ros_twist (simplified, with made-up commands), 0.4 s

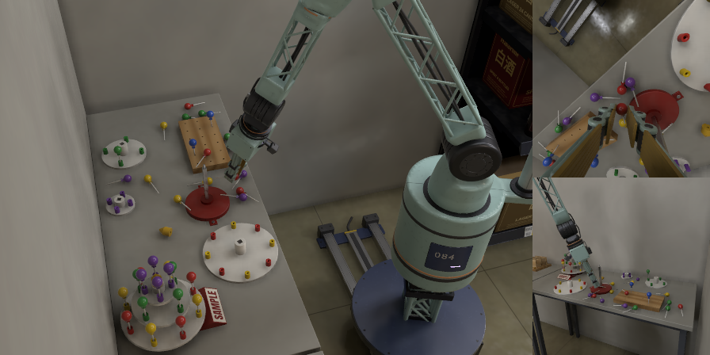R 7 -672 94, -20 -30 -93, 89 -45 -5, 23. Base. Camera 1372 -430 1397, -72 -7 -69, -11 99 0

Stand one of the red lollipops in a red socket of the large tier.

twist: {linear: {x: 0.054, y: 0.024, z: 0.023}, angular: {x: 0.22, y: -0.06, z: 0.02}}
gripper: {position: 0.000}
cmd_vel: {linear: {x: 0.000, y: 0.000}, angular: {z: 0.000}}
